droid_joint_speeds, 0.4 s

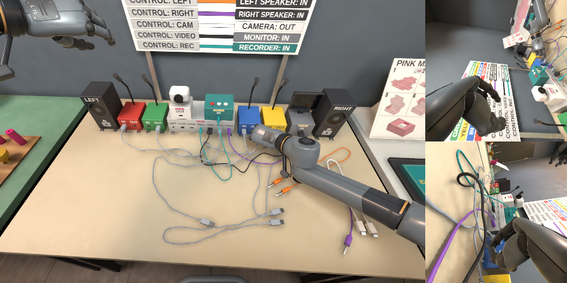R joints 20 57 -52 97 -23 -4 33, 620 -167 42, 73 -2 -68, 29 91 28, 0, tips 11 35 123, 24 57 125, 6 45 63, -14 43 57. L joints 82 109 -82 111 -22 26 76, 589 263 407, 75 -4 -66, -19 94 -28, 19, tips 17 -22 123, 26 -71 125, 6 -44 75, -13 -40 67. Torso joints 629. Base. Head 0 50. Camera 127 0 599, 64 0 -77, 0 -100 0

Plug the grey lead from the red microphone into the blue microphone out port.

[-0.07, -0.06, 0.08, -0.01, -0.01, 0.00, 0.00, 1.00, 0.000, 0.000, 0.000, 0.000, 0.000, 0.000, 0.000, 0.000, 0.000, 0.000, 0.000, 0.000, 0.00, 0.00, 0.00, 0.00, 0.00, 0.00, 0.00, 0.81, 0.000, 0.000, 0.000, 0.000, 0.000, 0.000, 0.000, 0.000, 0.000, 0.000, 0.000, 0.000, 0.000, 0.000, 0.000, 0.000, 0.00, 0.00]
